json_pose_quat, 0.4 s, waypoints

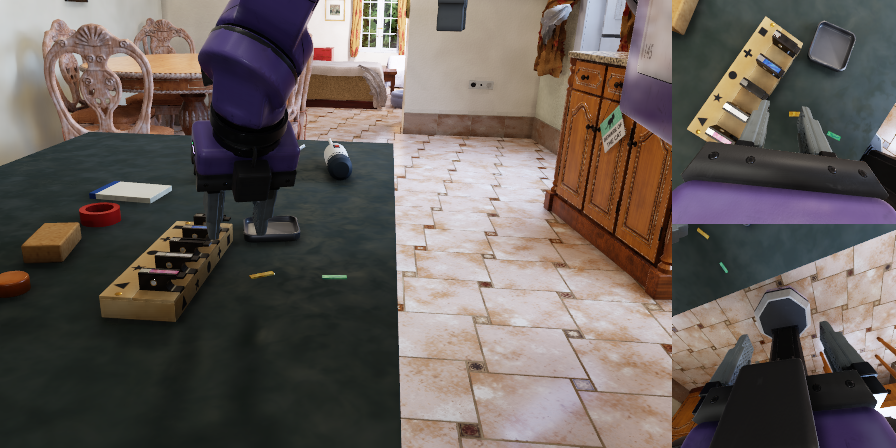R 353 -63 281, 0 0 -100, 0 -100 0, 94. L 556 137 71, 29 -41 -87, -84 -54 -2, 40. Camera 318 694 284, 21 -92 -34, -97 -23 2
{"right": {"position": [0.353, -0.063, 0.281], "rotation": [0.000, 1.000, 0.001, -0.001], "gripper": 0.094}, "left": {"position": [0.556, 0.137, 0.071], "rotation": [0.115, 0.848, -0.464, 0.231], "gripper": 0.040}}

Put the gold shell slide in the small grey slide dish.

{"left": {"position": [0.540, 0.112, 0.030], "rotation": [0.105, 0.883, -0.393, 0.236]}}
